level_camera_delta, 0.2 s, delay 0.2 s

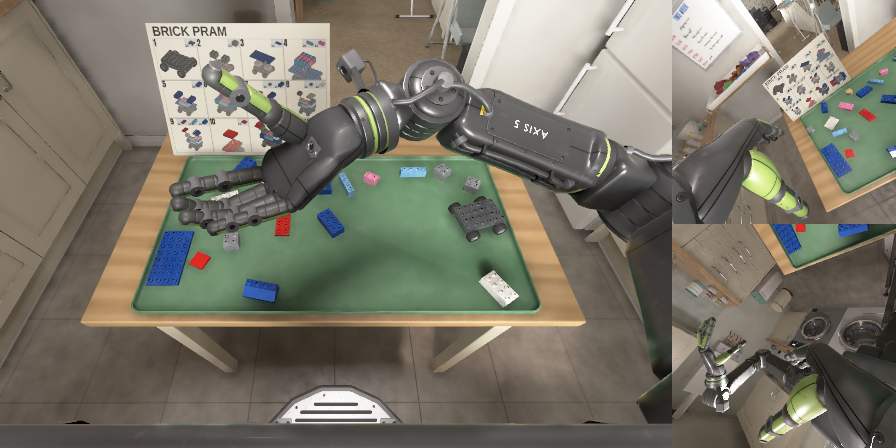R -114 179 206, -76 -54 -36, -48 84 -25, 96, tips 15 -12 123, 21 106 124, 4 106 125, -13 107 122, -28 104 102. L -380 202 244, 0 100 0, 0 0 -100, 96, tips 15 12 123, 21 -106 124, 4 -106 125, -12 -107 122, -28 -104 102. Base. Head 0 55. Camera 595, 0 82 57, 100 0 0

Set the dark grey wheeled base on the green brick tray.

R566463625405539529500t500500500i500500500r500500500 L500500500 B500500500 E501500
